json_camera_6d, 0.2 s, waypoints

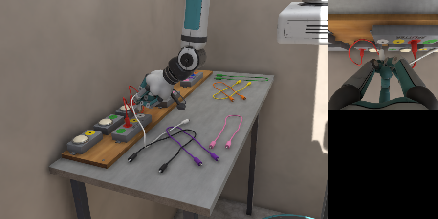R -82 -27 1065, -66 50 56, -75 -42 -51, 17, tips 0 20 116, -3 4 131, 4 8 144, 15 -14 90, -12 -1 145. Base. Camera 473, -5 -92 -38
{"arm": {"position": [-0.082, -0.027, 1.065], "rotation": [0.017, 0.758, -0.652, -0.753, -0.419, -0.508], "gripper": 0.017, "thumb": [0.000, 0.020, 0.116], "index": [-0.003, 0.004, 0.131], "middle": [0.004, 0.008, 0.144], "ring": [0.015, -0.014, 0.090], "little": [-0.012, -0.001, 0.145]}, "base": [0.000, 0.000, 0.000]}

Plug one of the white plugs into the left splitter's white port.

{"arm": {"position": [-0.082, -0.025, 1.065], "rotation": [-0.010, 0.748, -0.664, -0.743, -0.450, -0.495], "gripper": 0.019, "thumb": [0.000, 0.026, 0.107], "index": [-0.015, 0.005, 0.118], "middle": [-0.003, 0.003, 0.140], "ring": [0.012, -0.017, 0.093], "little": [-0.005, 0.003, 0.140]}, "base": [0.000, 0.000, 0.000]}
